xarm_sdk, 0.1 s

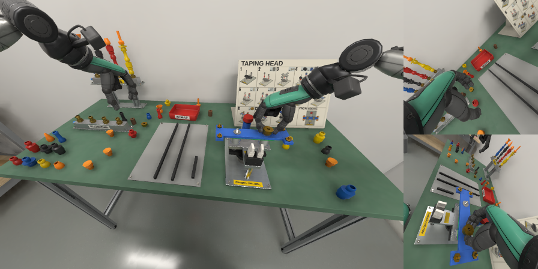R 507 -147 148, -1 -2 -100, 41 91 -2, 21, tips 13 29 124, 24 66 125, 6 64 124, -9 40 61, -21 39 55. L 528 305 214, -1 1 -100, -99 17 2, 56, tips 15 -11 125, 24 -82 126, 6 -82 125, -10 -40 66, -22 -39 59. Base. Head 7 31. Camera 166 11 407, 75 10 -65, 12 -99 -2
right.set_servo_cartesian([507.4, -147.2, 148.3, -178.8, -0.4, 155.9])
right.set_gripper_position(186)
right.move_thumb(12.9, 28.9, 123.7)
right.move_index(23.6, 66.1, 125.4)
right.move_middle(5.8, 63.7, 124.1)
right.move_ring(-9.5, 40.4, 61.4)
right.move_little(-20.5, 39.4, 55.5)
left.set_servo_cartesian([527.5, 305.0, 214.4, 179.1, 0.2, -99.7])
left.set_gripper_position(500)
left.move_thumb(14.8, -10.8, 124.5)
left.move_index(23.7, -82.3, 125.8)
left.move_middle(6.5, -82.2, 125.5)
left.move_ring(-10.0, -40.2, 65.8)
left.move_little(-21.6, -39.3, 59.0)
base.move(0.0, 0.0, 0.0)
head.move(6.9, 30.9)

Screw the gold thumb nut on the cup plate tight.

right.set_servo_cartesian([504.7, -146.4, 148.9, -179.2, 0.0, 130.4])
right.set_gripper_position(53)
right.move_thumb(17.7, 42.9, 119.7)
right.move_index(22.7, 59.2, 123.5)
right.move_middle(5.5, 58.2, 121.7)
right.move_ring(-9.5, 40.4, 59.3)
right.move_little(-20.6, 39.4, 54.1)
left.set_servo_cartesian([526.7, 305.0, 215.0, 179.2, 0.2, -99.7])
left.move_thumb(14.9, -10.9, 124.5)
left.move_index(23.7, -82.5, 125.8)
left.move_middle(6.4, -82.3, 125.5)
left.move_ring(-10.1, -40.1, 65.6)
left.move_little(-21.4, -39.3, 59.1)
base.move(-0.2, -0.1, 0.0)
